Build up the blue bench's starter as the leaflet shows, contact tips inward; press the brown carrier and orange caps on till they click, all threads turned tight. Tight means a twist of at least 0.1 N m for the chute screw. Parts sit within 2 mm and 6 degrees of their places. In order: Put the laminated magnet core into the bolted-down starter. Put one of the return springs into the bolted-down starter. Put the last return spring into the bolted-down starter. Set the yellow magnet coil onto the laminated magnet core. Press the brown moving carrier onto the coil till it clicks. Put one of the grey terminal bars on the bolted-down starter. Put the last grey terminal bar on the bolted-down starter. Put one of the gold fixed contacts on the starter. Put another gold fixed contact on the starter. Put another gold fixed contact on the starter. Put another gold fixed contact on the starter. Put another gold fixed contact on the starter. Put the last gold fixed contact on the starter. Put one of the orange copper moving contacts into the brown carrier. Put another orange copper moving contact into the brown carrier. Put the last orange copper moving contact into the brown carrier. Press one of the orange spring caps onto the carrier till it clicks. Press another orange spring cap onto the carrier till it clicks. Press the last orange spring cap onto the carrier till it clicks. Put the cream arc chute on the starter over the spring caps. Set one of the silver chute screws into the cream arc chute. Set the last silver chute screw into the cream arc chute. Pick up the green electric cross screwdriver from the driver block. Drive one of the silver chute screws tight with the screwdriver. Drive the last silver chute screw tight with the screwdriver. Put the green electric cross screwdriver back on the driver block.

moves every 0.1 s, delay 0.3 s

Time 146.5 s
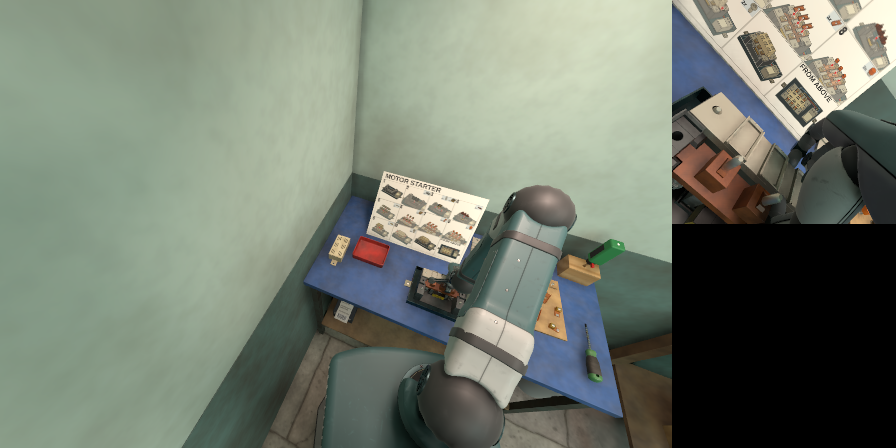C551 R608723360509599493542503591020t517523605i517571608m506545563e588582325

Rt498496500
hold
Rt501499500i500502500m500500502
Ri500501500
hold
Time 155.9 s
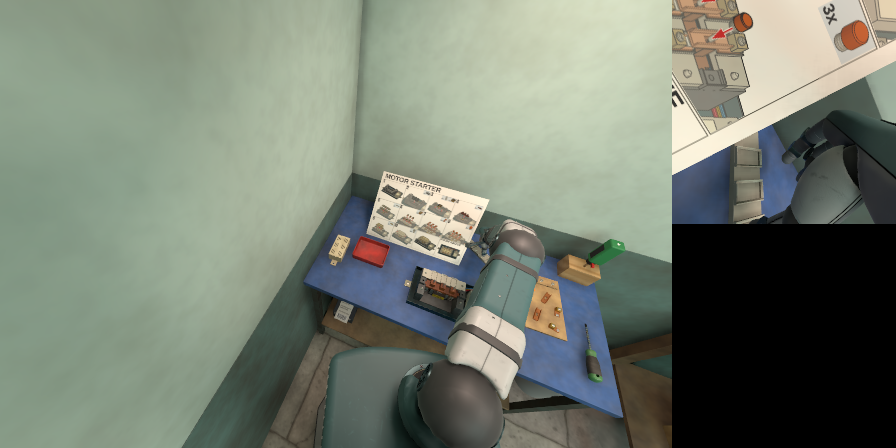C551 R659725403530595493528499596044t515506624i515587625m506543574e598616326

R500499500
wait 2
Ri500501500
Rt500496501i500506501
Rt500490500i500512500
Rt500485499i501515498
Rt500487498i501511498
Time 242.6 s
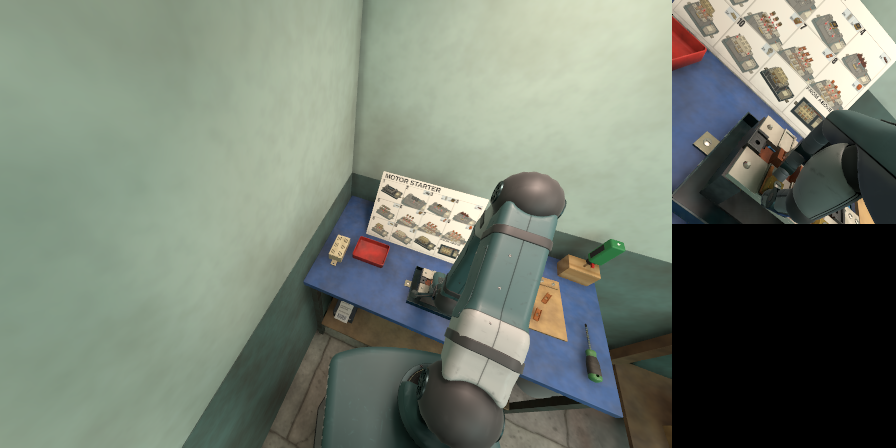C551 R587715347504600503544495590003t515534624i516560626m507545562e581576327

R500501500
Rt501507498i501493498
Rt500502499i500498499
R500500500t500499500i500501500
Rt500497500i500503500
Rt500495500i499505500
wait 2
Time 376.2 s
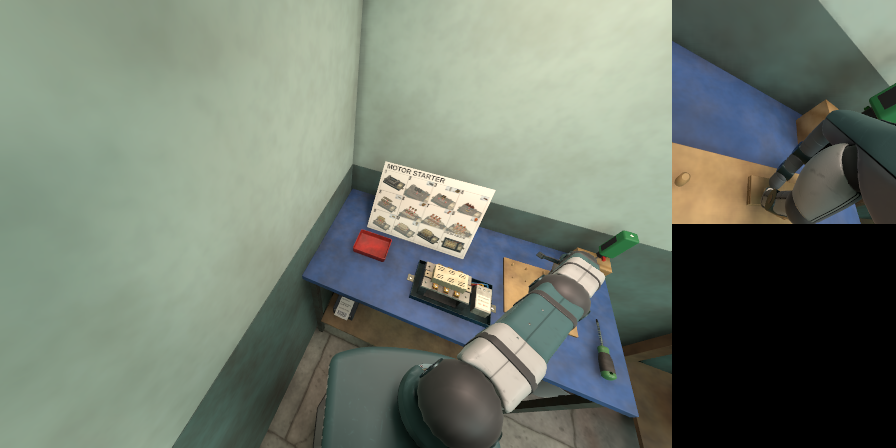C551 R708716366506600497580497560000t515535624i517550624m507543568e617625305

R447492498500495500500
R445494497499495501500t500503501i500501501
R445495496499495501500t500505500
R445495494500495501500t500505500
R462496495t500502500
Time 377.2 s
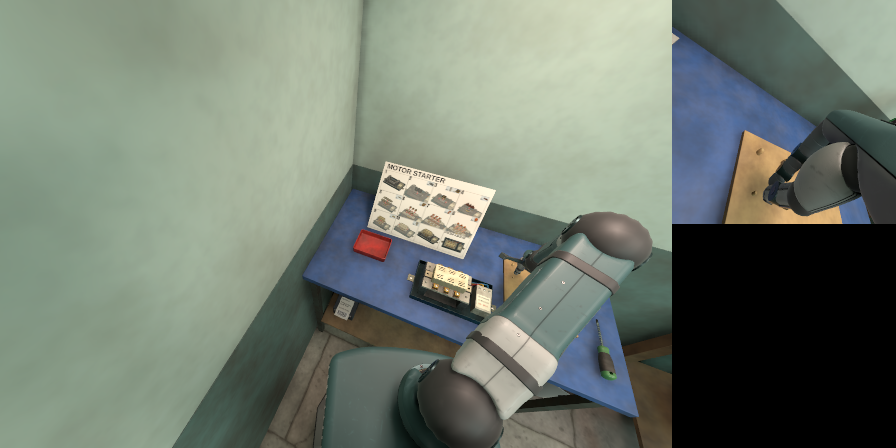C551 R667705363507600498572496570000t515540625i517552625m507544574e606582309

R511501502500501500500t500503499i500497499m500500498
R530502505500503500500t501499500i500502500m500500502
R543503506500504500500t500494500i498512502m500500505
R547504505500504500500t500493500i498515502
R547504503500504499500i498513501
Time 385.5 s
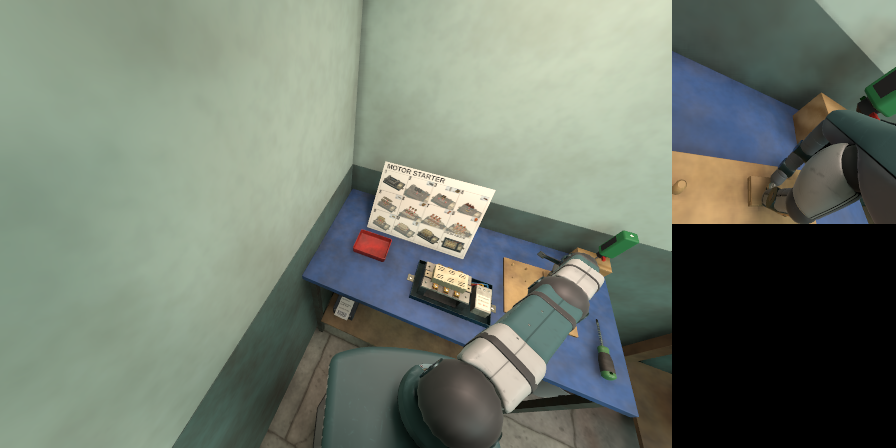C551 R708717366504600501584496555000t515535624i516556626m507544569e617628304

R481479501500498500500
R463484501500497500500
R452489499500496500500
R447492498499495500500
R445494497499495501500
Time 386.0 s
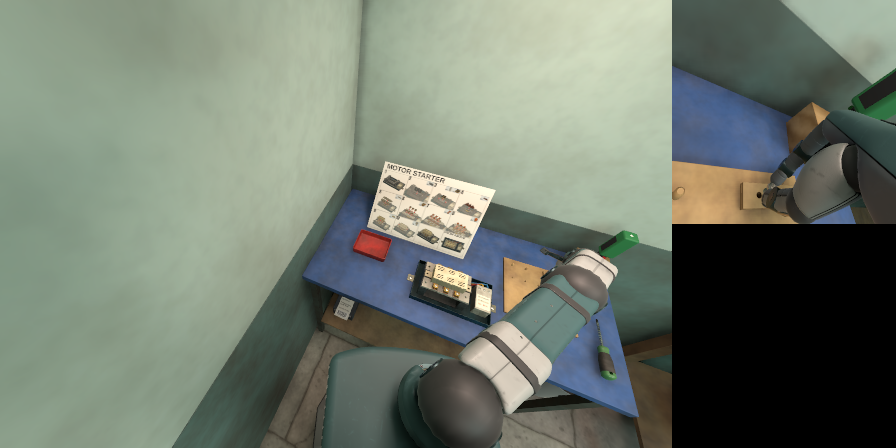C551 R705711366504600501583496556000t515535624i516556626m507544567e617614306

R445495495500495501500
R445495494500495501500
R445495492499495501500
R445495490499495501500
R446495489500495501500
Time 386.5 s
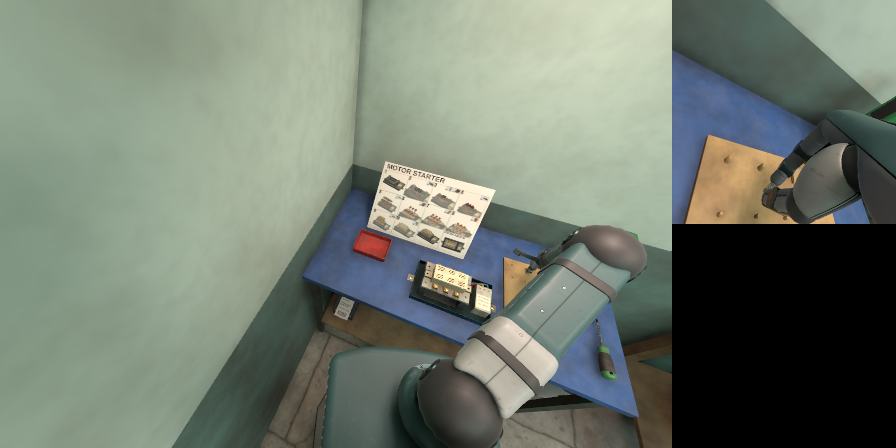C551 R677706364505600502578495562000t515535624i516556626m507544567e609587308

R447494487500495501500
R447494486500495501500
R447495484500495501500
R448495482500495501500
R449495480499495501500
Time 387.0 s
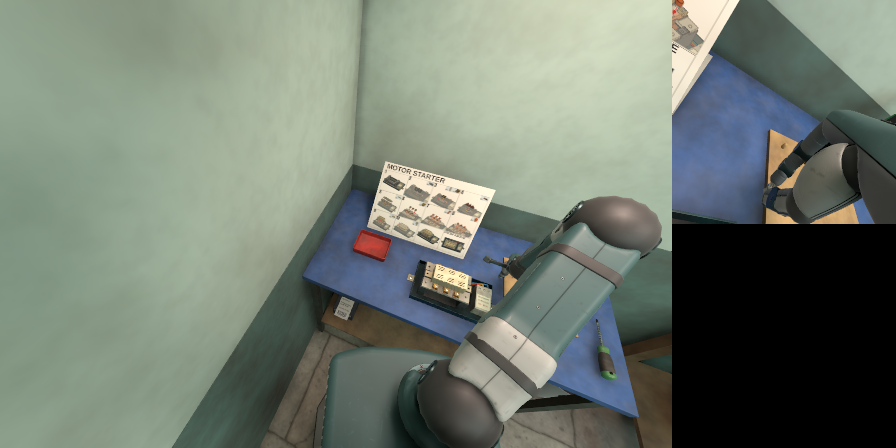C551 R648703358505600502572495569000t515535624i516556626m507544567e599571309

R452495479499495501500
R467496485
hold
R498501501
hold
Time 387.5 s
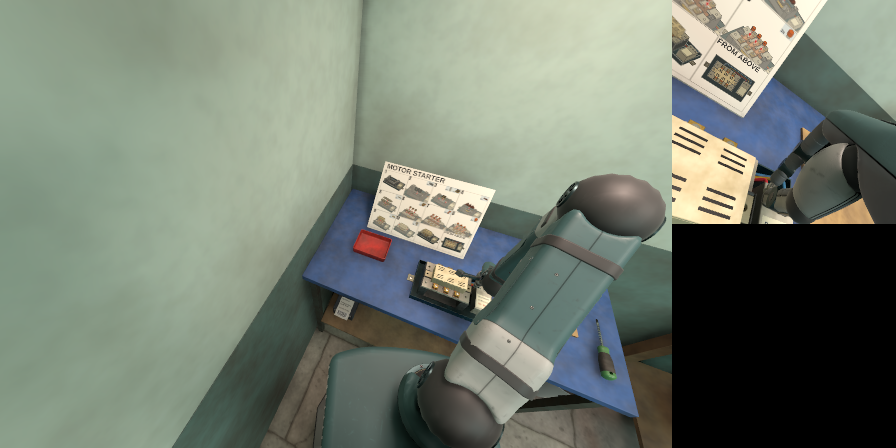C551 R620699347504600502565496576000t515535624i516556626m507544567e590562309

R499500501500500500500
Rt502506499
R500501500
R500504500
R500506501
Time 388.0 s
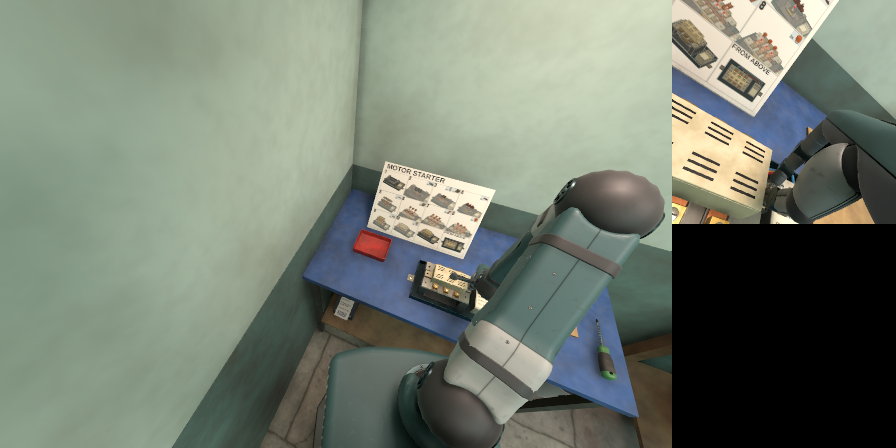C551 R617699346503600502565496576000t515535624i516556626m507544567e589561309

R500505501t499502499
R500503501t499500500i500501501m499500506
R500503500t499498501i500499501m499500507
R500504500t499498501i499500501
R500505500t500502499i500497498m500500501
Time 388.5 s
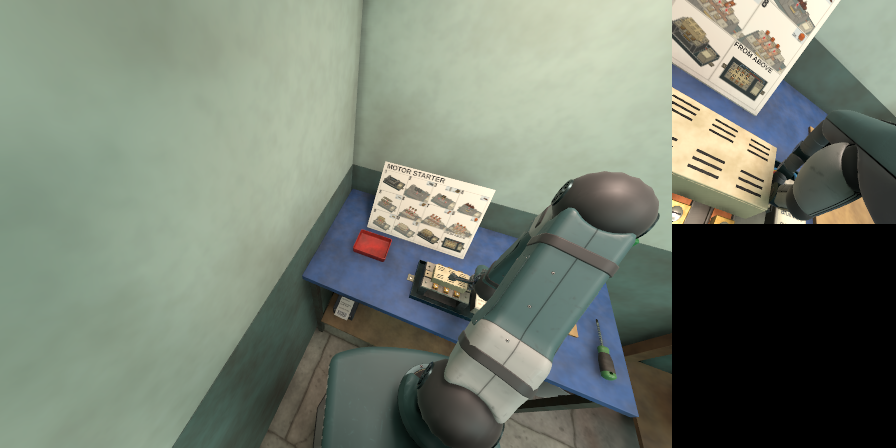C551 R616701346503600502564496576000t516539624i517552624m507544567e590562310

R500506500m500500497
hold
R501506500t500501500m500500497
Rm500500497
R501501501
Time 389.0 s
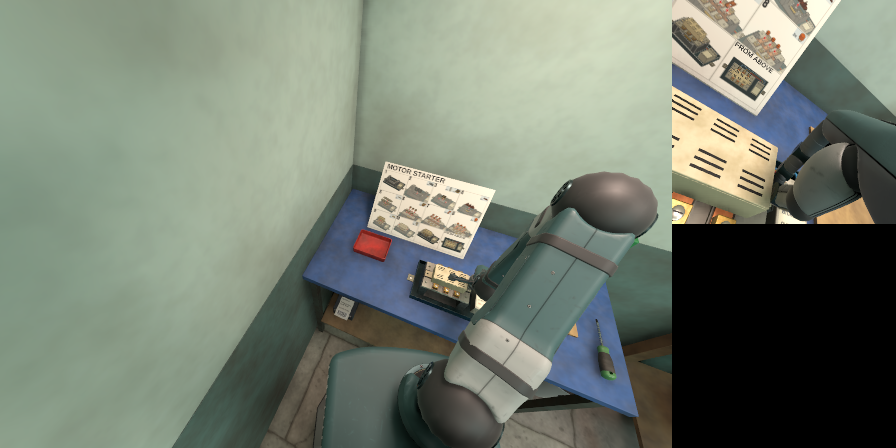C551 R616701347503600502564496576000t516540623i517552625m506544572e590562311

hold
Rm500500499
R500501500i500499500
hold
hold
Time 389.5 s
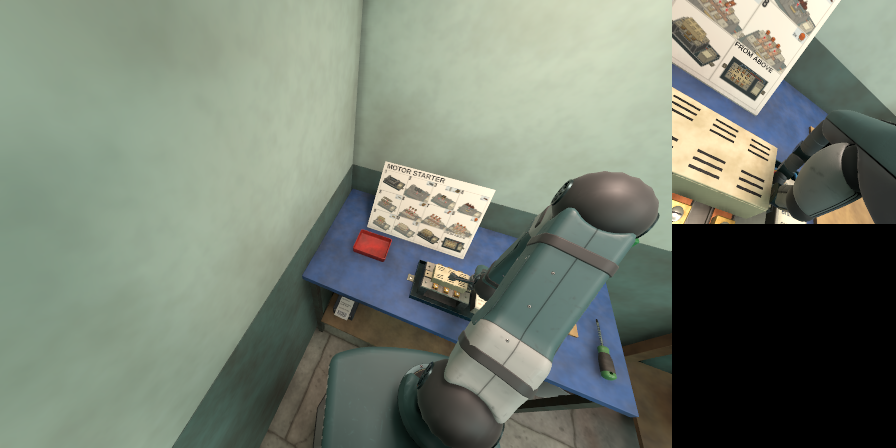C551 R616701346503600502564497576000t516539623i517552624m506544568e590562310

R501495500t499500500i500500499m500500501
R504486499500501500500t500496500i500505500m500499503
R516482493500503500500t500493501i499508501m500499504
R529484487499506499500t500493501i499508501m500499504
R525491489499505499500m500500502
R511497495m500500502
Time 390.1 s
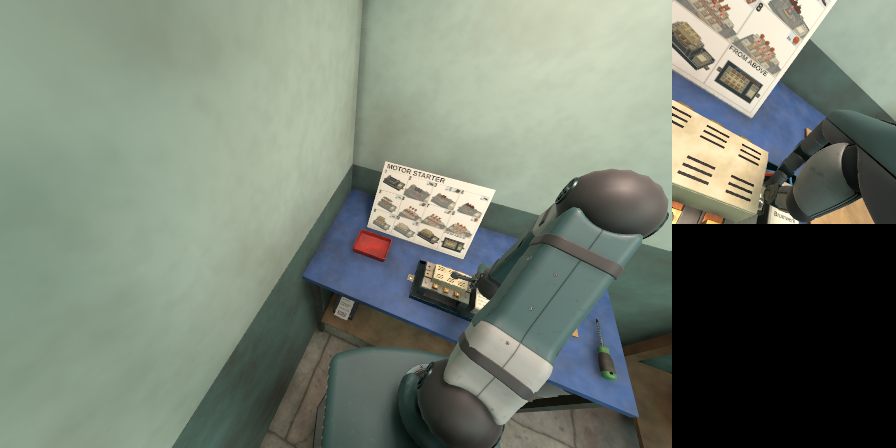C551 R617698346503600502565496576000t515539623i517553624m506544569e588560308

R502499499
hold
Rt500497500i499504500
R498503508497498503500t500485500i499516500
R495506518493495506500t500473500i499527500
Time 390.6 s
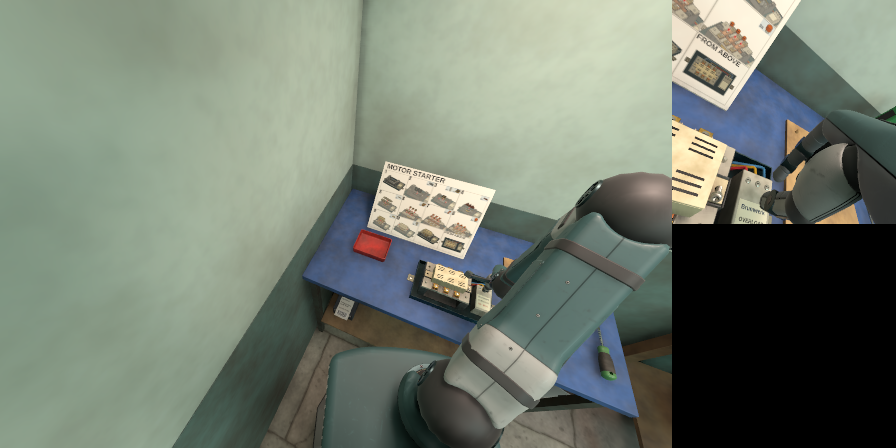C551 R626693342504600501569496572005t515532624i516561625m506543574e590557303

R493507524491493507500t500471500i500528500
R492507524491493507500
R494505516494496505500
R497501507
Ri500501500
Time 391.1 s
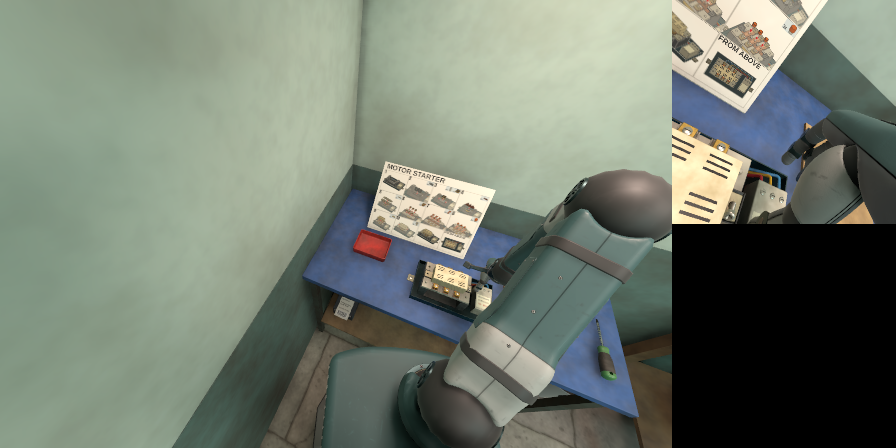C551 R623696350496599491563510577047t515505625i515590626m506543574e589558306

hold
hold
R500505500
R500510500
R500513500
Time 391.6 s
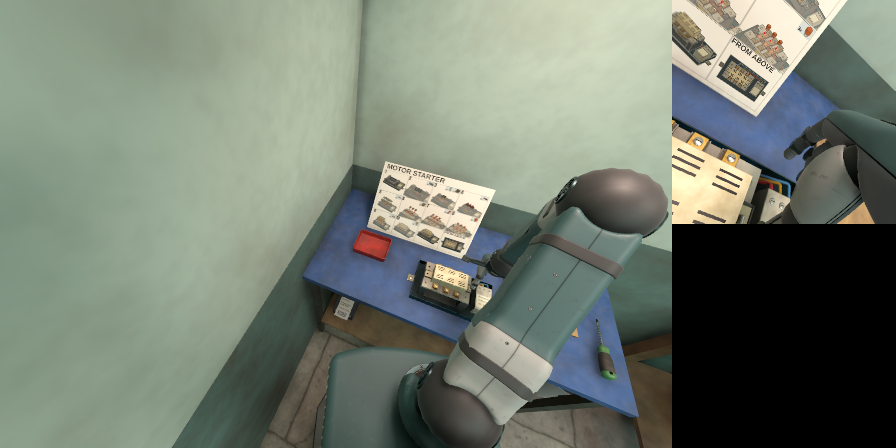C551 R622697352493599487561514578055t515499625i515594625m506543574e588559308

R499514500
R500509500
R500504500
R501501501
R501501501
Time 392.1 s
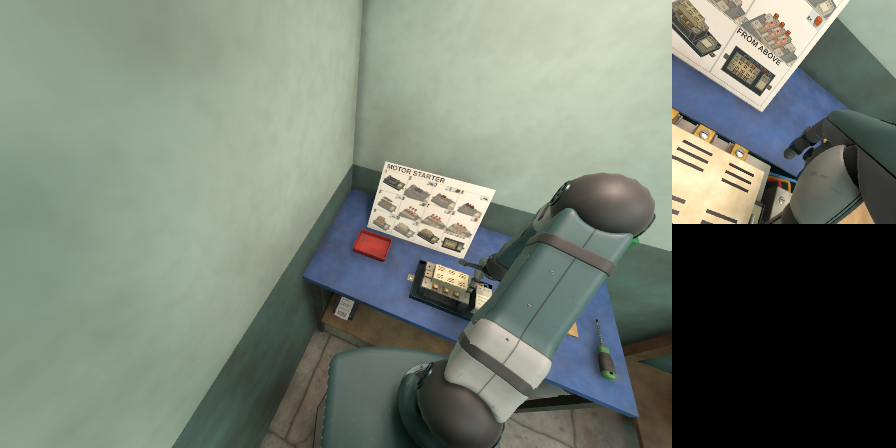C551 R622703352493599487561515578055t515499625i515594625m506543574e590563311

R501501501
Rt500501500
R500500502
hold
R501499501
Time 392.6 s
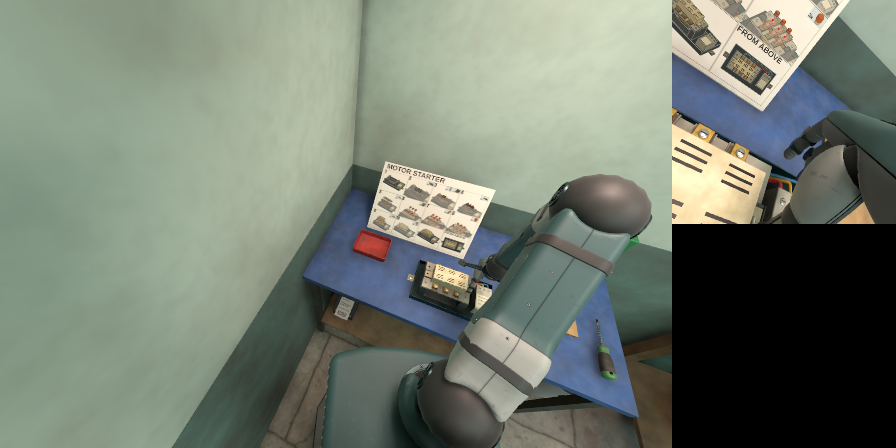C551 R622703353493599487561514578056t515498624i515594625m506543574e591564311

R501499501
R501499501
hold
R500500501
hold
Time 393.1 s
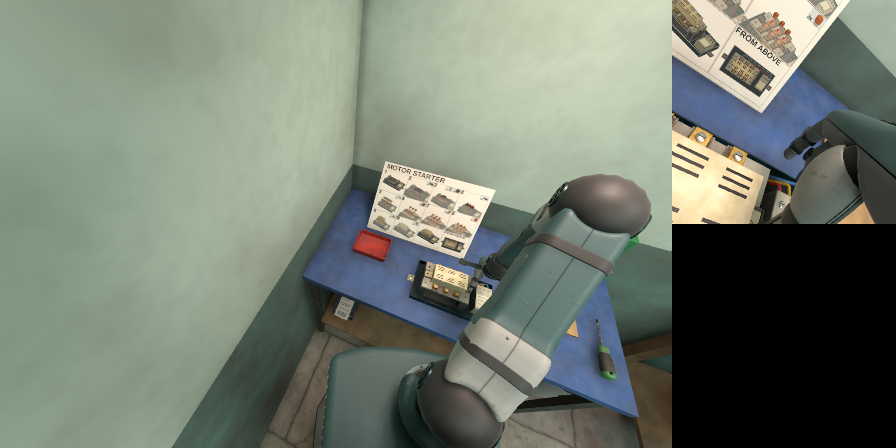C551 R623703354493599487561514578055t515499624i515594625m506543574e590564311

hold
R501499501500500499500
hold
R501499501500500500500
R501500502
R501500502
R501500501
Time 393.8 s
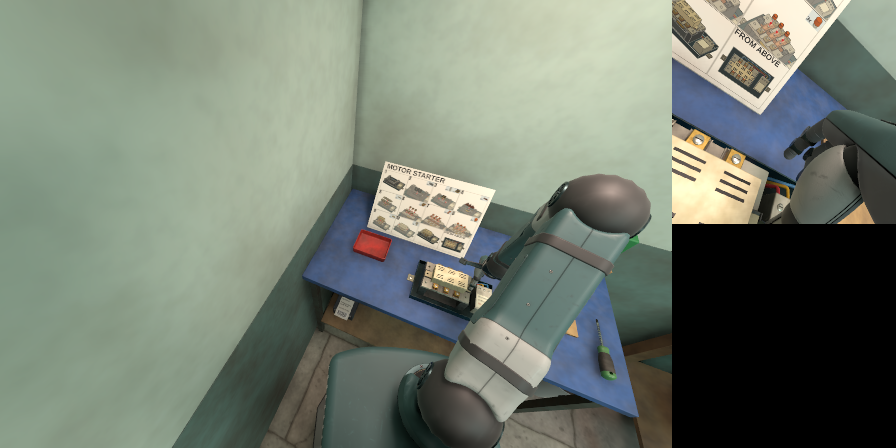C551 R623703354494599487561514578055t515499624i515594625m506543574e590564311

R501501501
R501501502
R501501502
R501501501
R501501501
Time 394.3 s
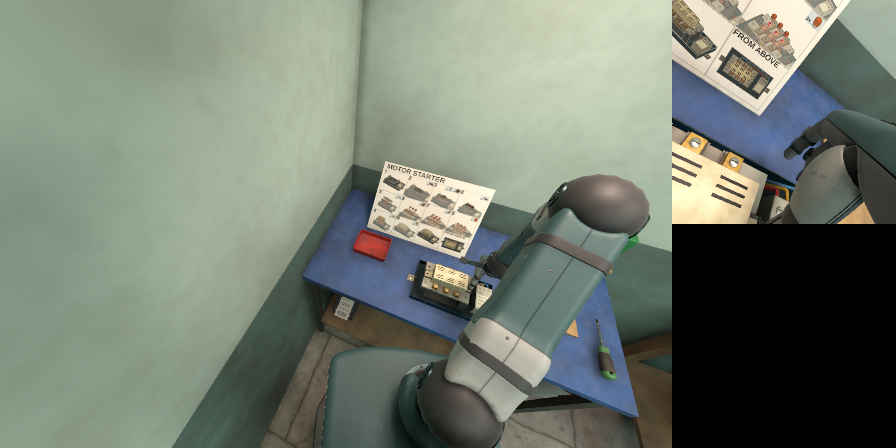C551 R624703355494599487561514578055t515499624i515594625m506543574e591565312

R501501501
R500501501
hold
hold
R500497500
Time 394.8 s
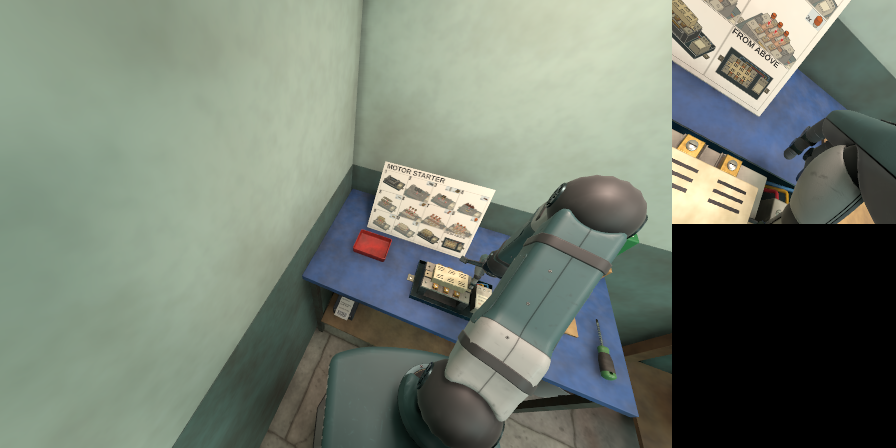C551 R624703356493599487561514578055t515499624i515594625m506543574e591566312

R500493500
R502484497
R504479495500501500500
R503485497
R501495499
R500500500500500500500
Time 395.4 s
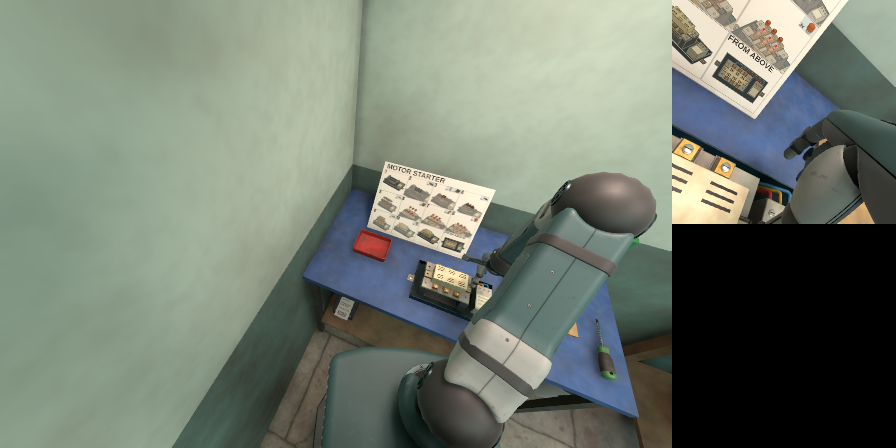C551 R625698355494599487561514578055t515499624i515594625m506543574e590563310

hold
hold
R500499500
Re498501497
Re496502495
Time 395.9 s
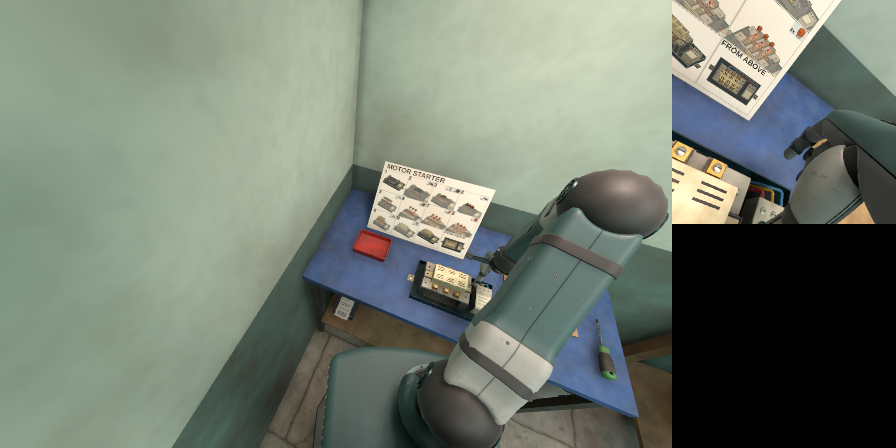C551 R625696355494599487562514577055t515499624i515594625m506543574e589560308

Re495503494
R500499500e494504493
Re493505491
Re492506490
Re491507490
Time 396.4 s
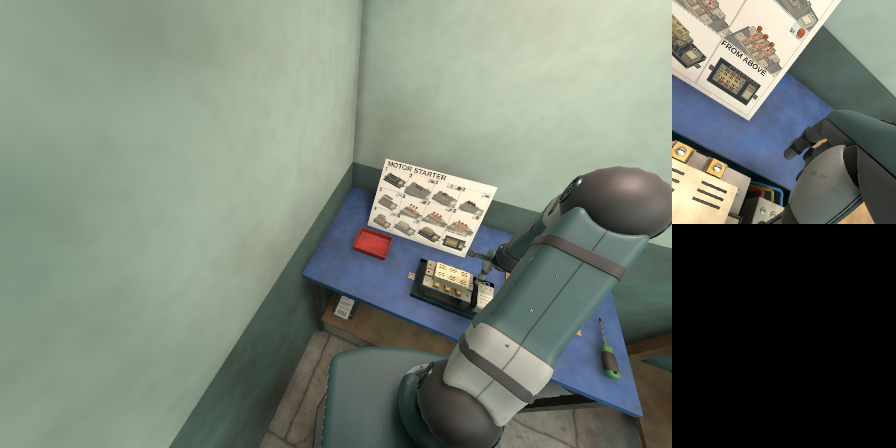C551 R625692354494599487562514577055t515499624i515594625m506543574e587557307

Re491508490
Re491508490
Re491508490
Re492508490
Re493508491
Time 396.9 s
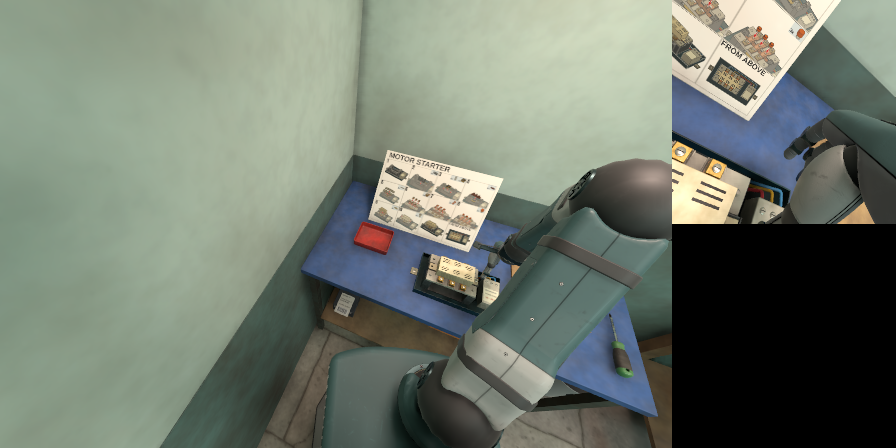C551 R625681355494599488562514577055t515499624i515594625m506543574e583550302

Re494507493
R500501500e495506495
Re497505497
hold
hold
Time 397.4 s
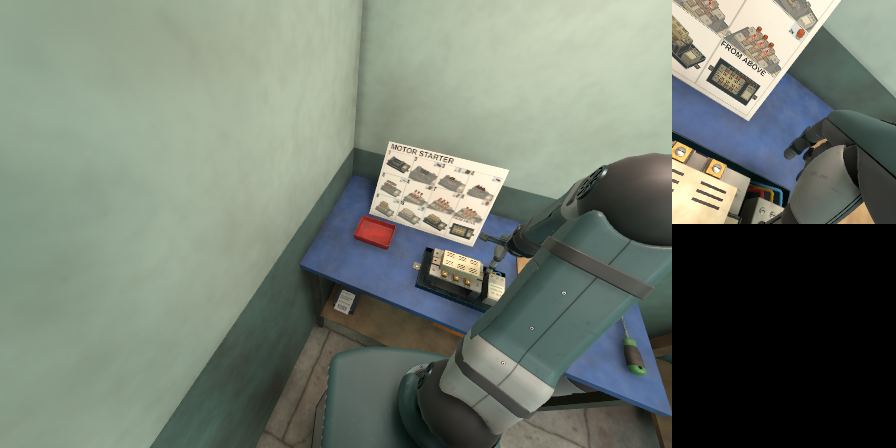C551 R625672355494599488562514577055t515499624i515594625m506543574e579545297

hold
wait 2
R522504507501503499500t500511500i500488500
R544507514502506499500
R553510515503507499500t500511500i500488500
R553510513503507498500t500510500i500488500
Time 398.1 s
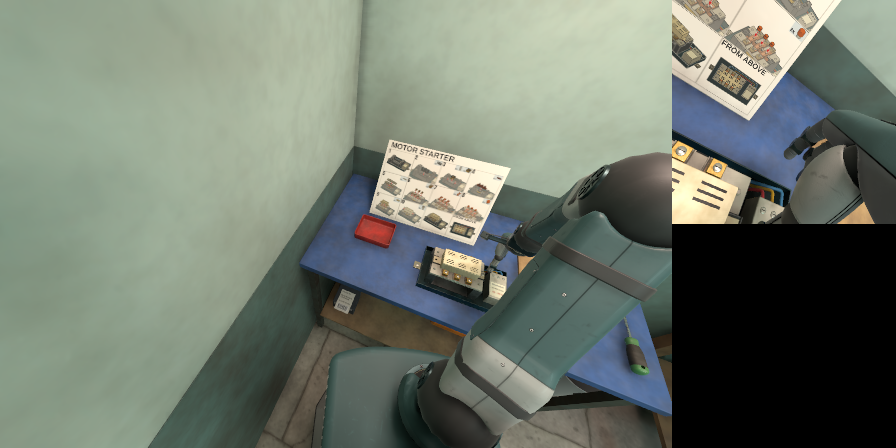C551 R625671354494599487562514577055t515499624i515594625m506543574e578545296

R553509510503507497500t500510500i500488500
R554509508503506497500t500509500i500488500
R555509506503506498500t500509500i500488500
R555508503502507498500t500510500i500495500m500501501
R555508501503506497500t500511500i500494500
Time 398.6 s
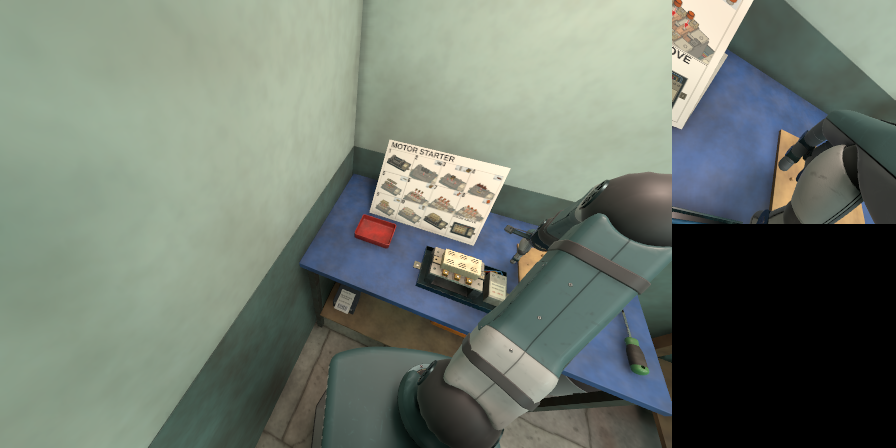C551 R652675362495600492571509570028t515516625i515575626m506543574e591557302

R555509500503506497500t501504499i501493499m500501500
R555509498503506497500t502514495i503480494m500500497
R555509496502506497500t500504499i500495499m500500499
R555508494502506497500t501513496i502491496m500500498
R555508493503507497500t499496502i499506502m500500502
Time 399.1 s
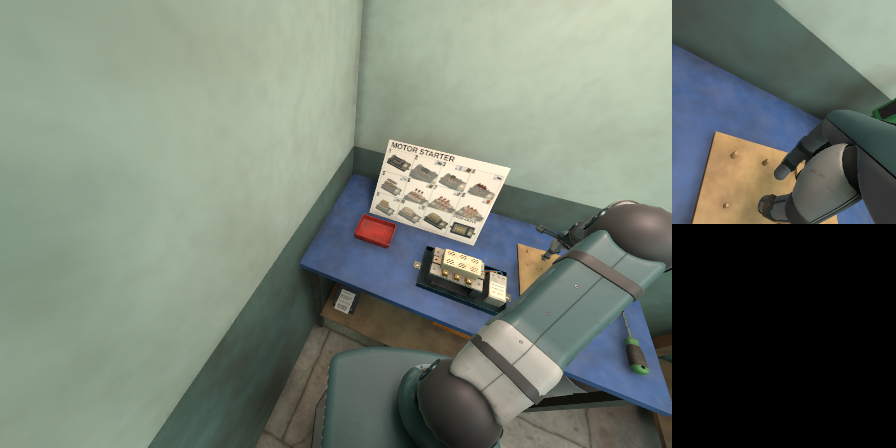C551 R681680364498600497579504561009t515529625i516563626m506544574e605573304

R553508492503506497500t500504499i500497499m500500499
R549508491502505497500t499494502i498510503m500500502
R533505492501504498500
Ri499508502
R502500499
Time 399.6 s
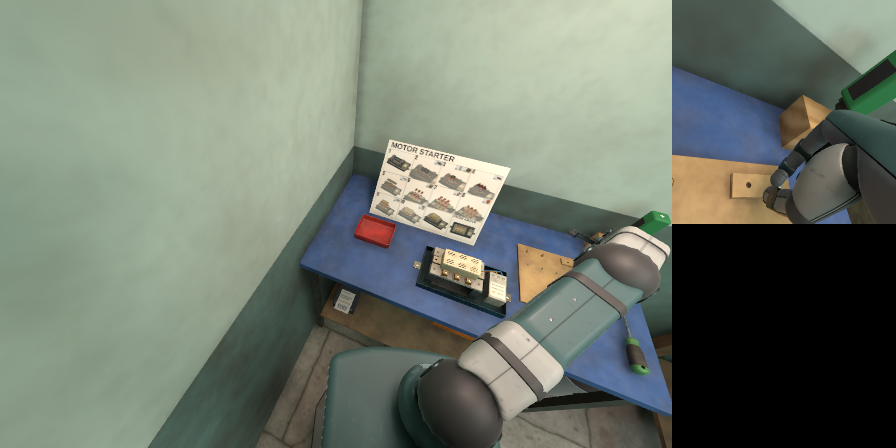C551 R710684362501600500586499552000t516536623i517554623m506544573e617597302

Rt500499501
hold
R499508503500499500500
R496516507
R496517506
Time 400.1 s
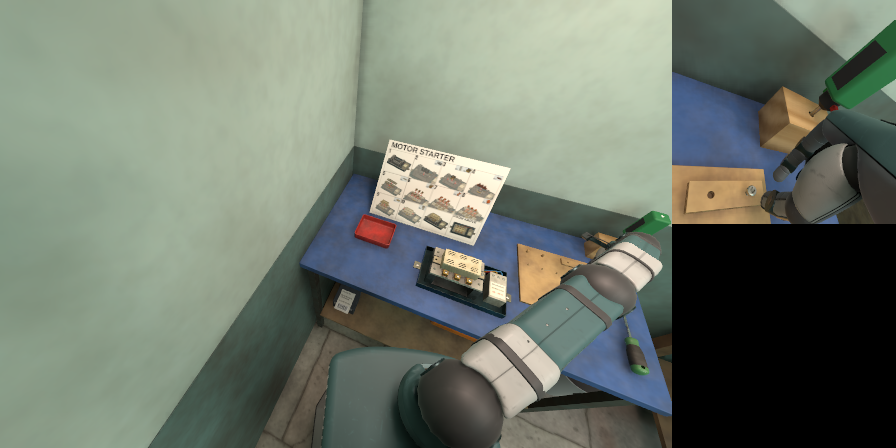C551 R719685360503600501587497549005t515533624i516561625m506544575e620609301

R498513502
R499506500
R500502500500500499500
hold
hold
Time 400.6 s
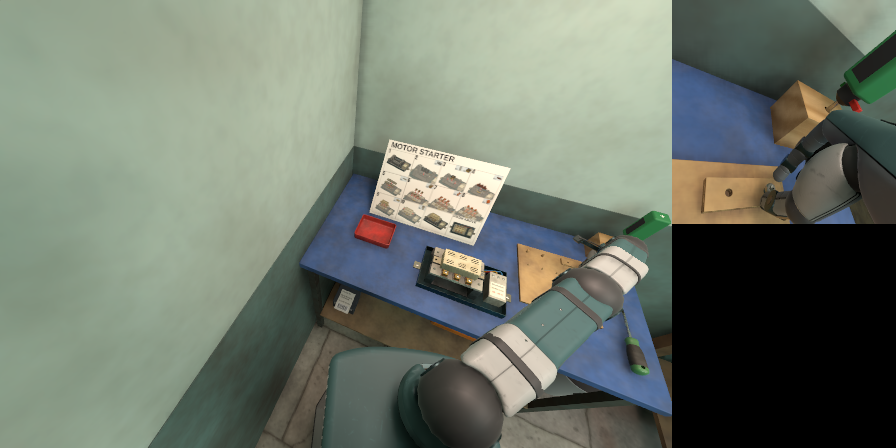C551 R718692362503600502587497550006t515532625i516561625m506544575e619615302

R500501501500500500500
R499501501
hold
hold
Rt501506500i500496500
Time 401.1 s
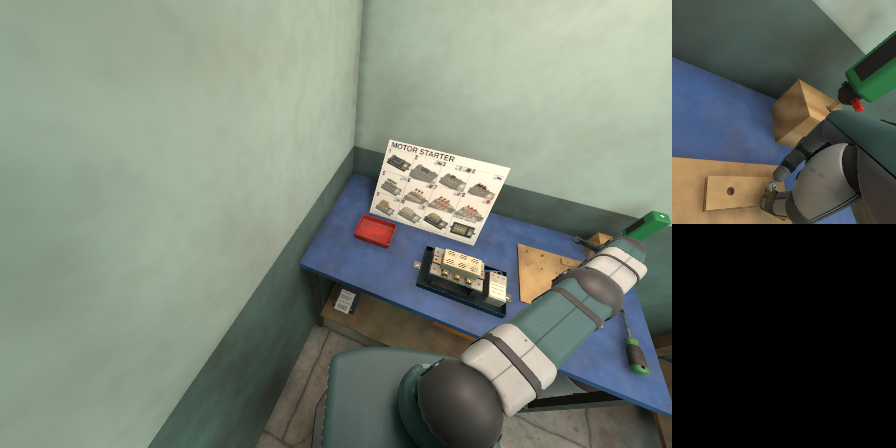C551 R718692362503600502587496550006t515532625i516561625m506544575e620615302

hold
Rt501506500i500496500
Rt500501499i500499500
Rt501505498i501496499m500500499
Rm500500497
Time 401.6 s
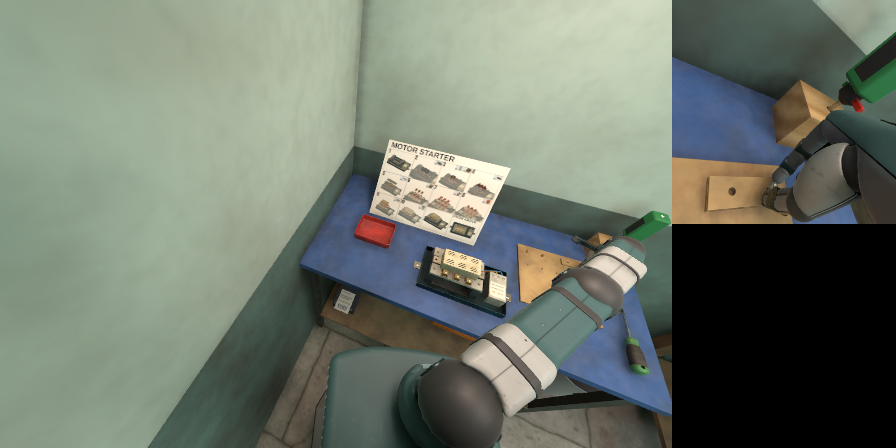C551 R717692362503600502587496550001t515536625i516559625m506544575e620614302

Rt501506499i501495499
Rt500505499m500500497
Rm500500497
Rm500500497
Rm500500497
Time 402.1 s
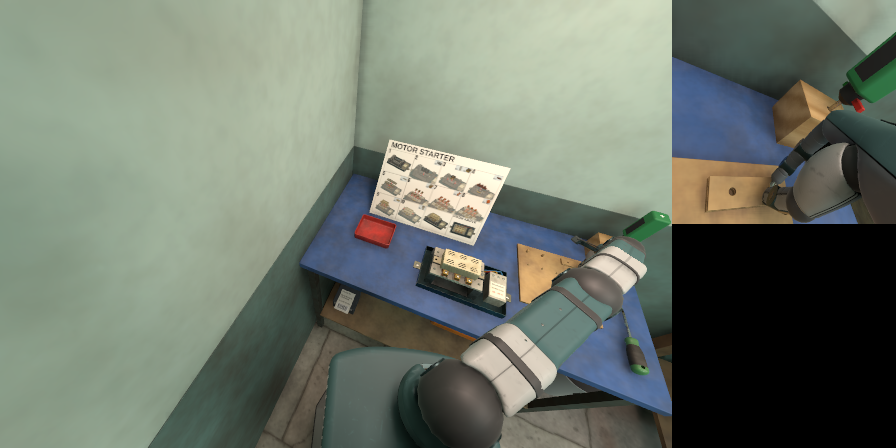C551 R717692362503600502587496550000t515537624i516558626m506544572e620614302

hold
R500500500
R500497500
R500488500
R500477500
R500462500t501505499i501495498
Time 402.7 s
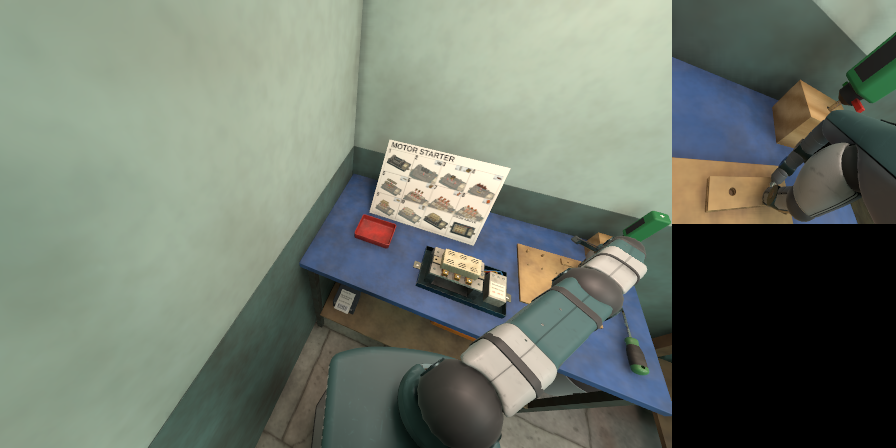C551 R717692362503600502587496550000t515537624i516558626m506544568e619614302

R498451501t501503499i500498499
R490449505500498500500t500501501i500498501m500499507
R480454509500497500500t500502501i500499501
R467468514500496501500i500497501m500500505
R456481517500494501500t500503499i500496499
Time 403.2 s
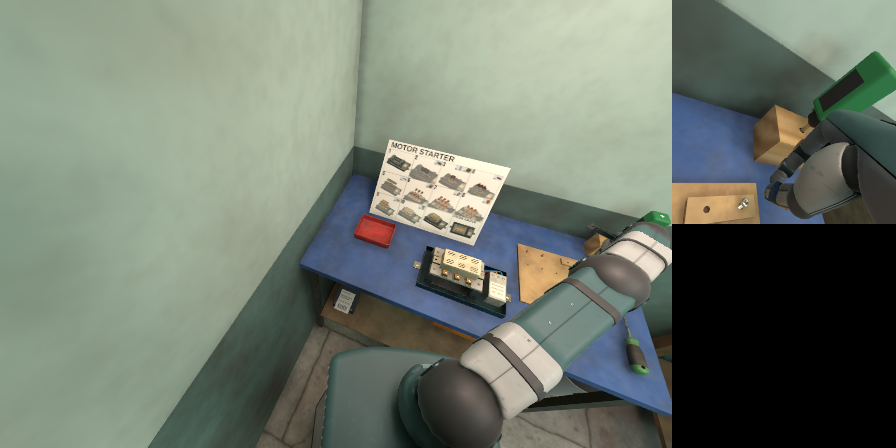C551 R717674363504600502586496550000t515541623i517554624m506544568e618601301

R452491517499494500500t501505498i501494498m500500497
R469497510500496500500t500505498
R489500504m500500497
Rm500500497
R501501500500500500500
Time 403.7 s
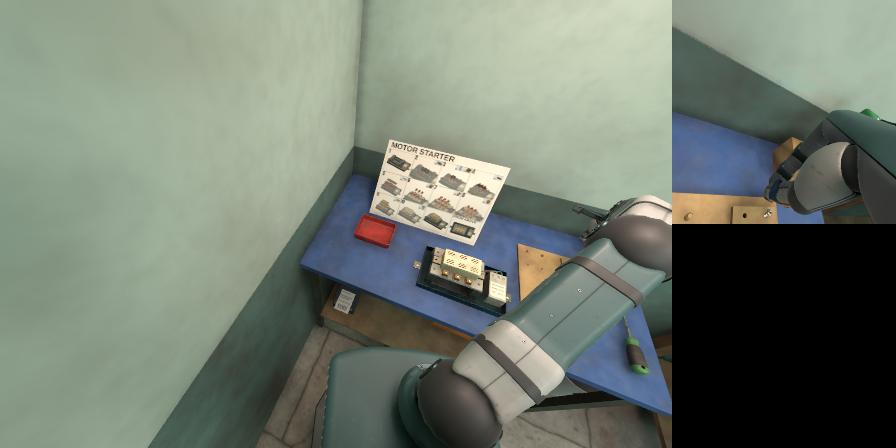C551 R697661370504600502581495558000t515541624i517552626m506543573e608576302

R510511497500501500500t500502499i500498499m500500499
R524526492499503500500t500495500i499505500m500500502
R534536490499503500500t500489500i499510500m500500505
R535537489500504500500t500489500i499511500
R534537487500504500500i499508500
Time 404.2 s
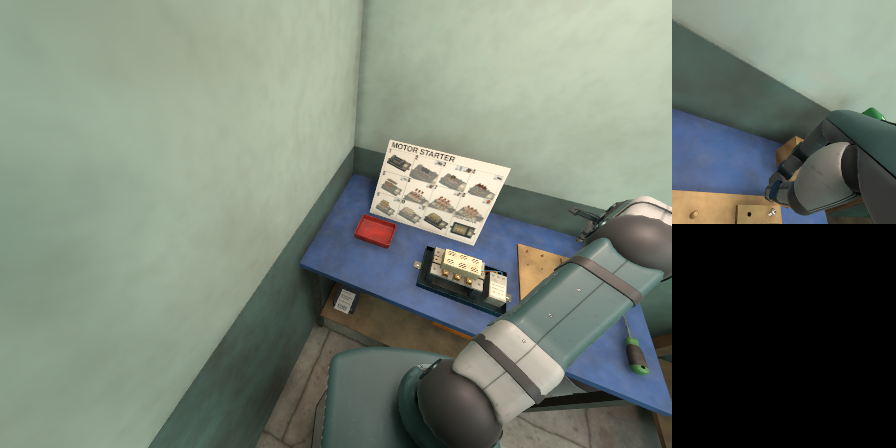C551 R699665370504600502582496557000t515541624i517553625m506543569e608576303

R534536486500503499500
R525526490500502499500
R511511495
R502501499
hold
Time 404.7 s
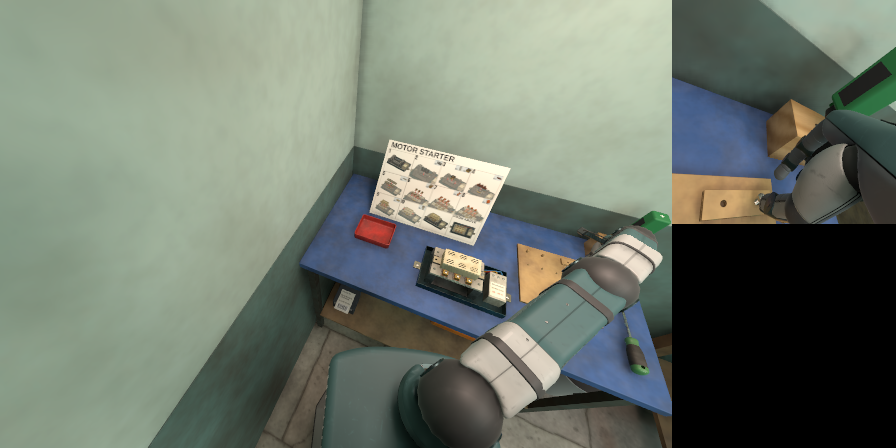C551 R717685363503600500586497552009t515530624i515564625m506543574e618605302

R501500500500500500500
hold
R499501500
R499505500
R500508500
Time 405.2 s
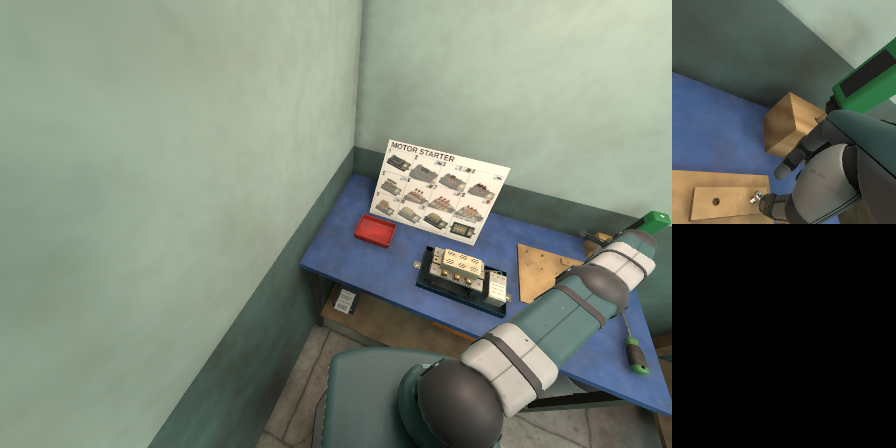C551 R718686363504600500586497551009t515530624i515564625m506544574e619612302

R500510500
R500510499
R500509499
R499508500
R499505500
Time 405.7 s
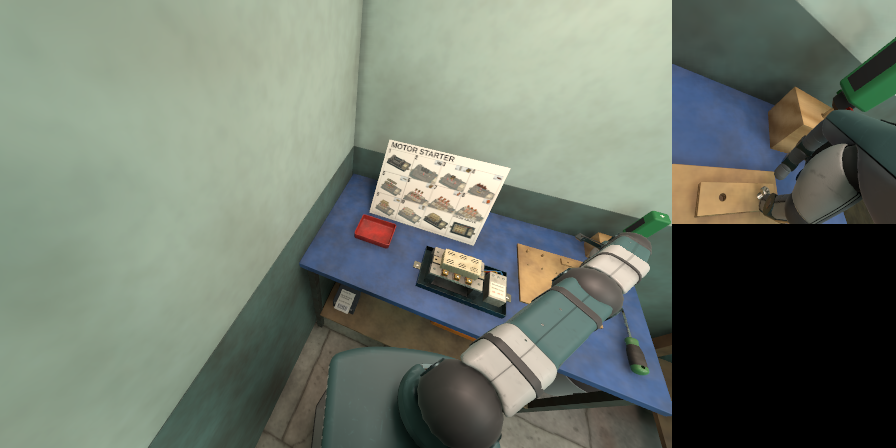C551 R718689363504600500586497551009t515530624i515564625m506544574e619614302

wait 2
Rt500502500i500499500
Rt500505500i500496500
hold
Rt500504500i500496500
Rt500504500i500496500
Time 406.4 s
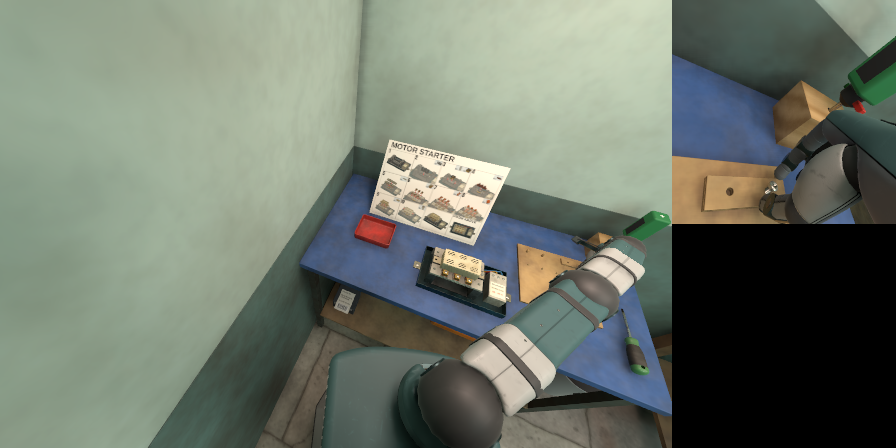C551 R718692362504600500586497551009t515530624i515564625m506543574e619616302

Ri500496500
Rt500504500i501495500
Rt500501499i500497499m500500499
Rt500501499m500500498
Rm500500497
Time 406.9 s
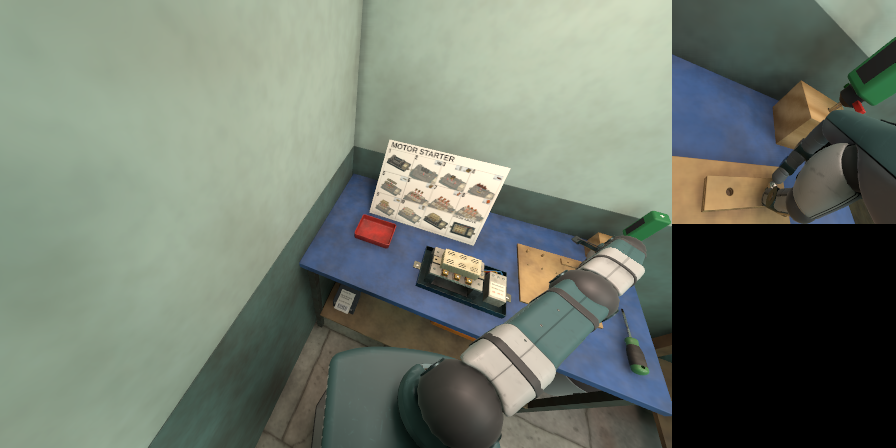C551 R718692362504600500586497551000t515536624i516559626m506543574e619616302

Rt500502499i500499499
Rm500500498
hold
hold
hold
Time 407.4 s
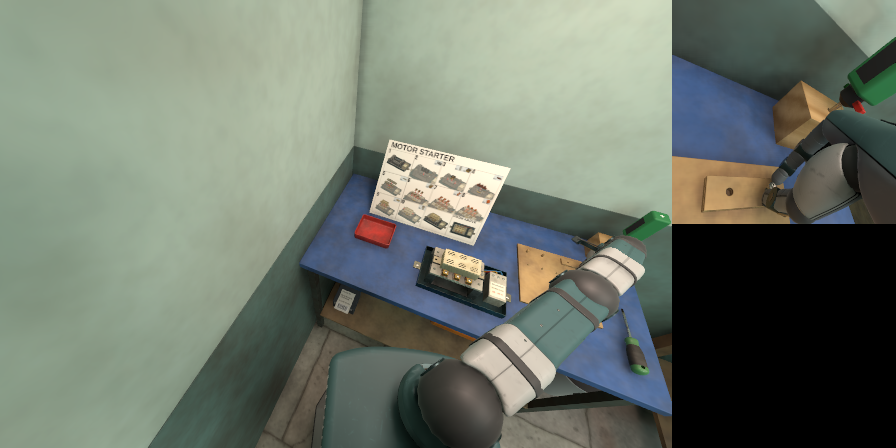C551 R718692362504600500586497551000t515535624i516558625m506544572e619616302

hold
R499500500
R498500499
hold
R499500499
R499500500
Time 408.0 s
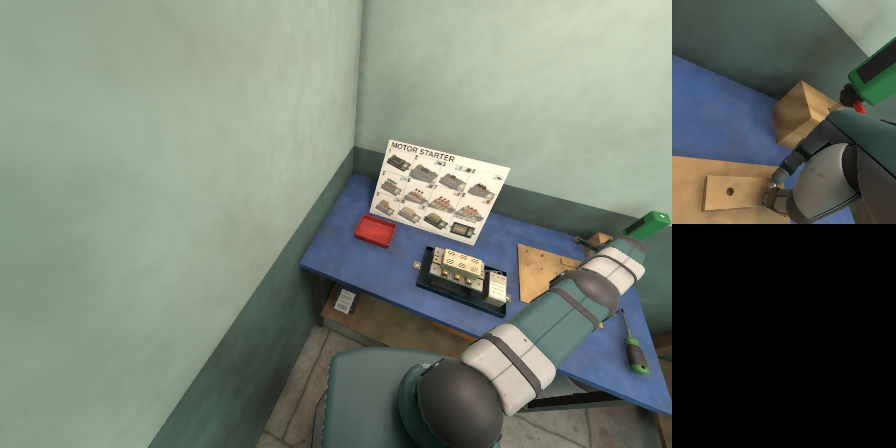C551 R718692362504600500586497551000t515536624i516558625m506544571e619616302

hold
hold
Rt501502500i500499500
Rt500501500
Rt500499500i500501500
